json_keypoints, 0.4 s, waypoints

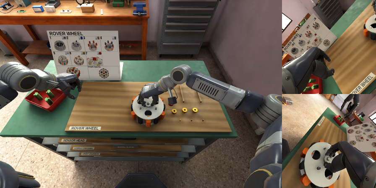R 472 -35 90, 1 1 -100, 12 99 1, 21, tips 15 28 124, 24 63 126, 6 64 126, -10 43 56, -22 42 51. L 474 297 173, 0 0 -100, -96 26 0, 17, tips 15 -25 124, 15 -69 126, 6 -43 74, -10 -40 66, -21 -39 59. Base. Head 0 52. Camera 109 1 637, 61 0 -79, 0 -100 0
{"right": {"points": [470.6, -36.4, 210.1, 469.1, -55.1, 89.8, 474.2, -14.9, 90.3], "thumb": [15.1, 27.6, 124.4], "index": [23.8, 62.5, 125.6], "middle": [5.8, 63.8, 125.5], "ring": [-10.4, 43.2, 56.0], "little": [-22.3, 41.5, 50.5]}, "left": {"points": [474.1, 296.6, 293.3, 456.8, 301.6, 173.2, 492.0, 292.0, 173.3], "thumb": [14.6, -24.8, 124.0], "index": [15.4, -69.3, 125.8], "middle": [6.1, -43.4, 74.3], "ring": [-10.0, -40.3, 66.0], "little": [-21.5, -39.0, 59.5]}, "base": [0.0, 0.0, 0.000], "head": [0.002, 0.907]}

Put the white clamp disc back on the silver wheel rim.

{"right": {"points": [470.5, -35.8, 210.4, 469.0, -55.5, 90.2, 474.3, -13.5, 90.7], "thumb": [15.0, 25.6, 124.4], "index": [23.8, 64.6, 125.6], "middle": [5.9, 64.9, 125.5], "ring": [-10.7, 42.7, 55.6], "little": [-21.9, 41.5, 50.4]}, "left": {"points": [474.0, 296.5, 293.3, 456.6, 301.6, 173.3, 492.0, 291.9, 173.4], "thumb": [14.5, -24.9, 124.0], "index": [15.3, -69.0, 125.7], "middle": [6.0, -43.5, 74.6], "ring": [-10.1, -40.5, 66.0], "little": [-21.3, -39.1, 60.0]}, "base": [0.1, 0.0, 0.000], "head": [0.003, 0.907]}
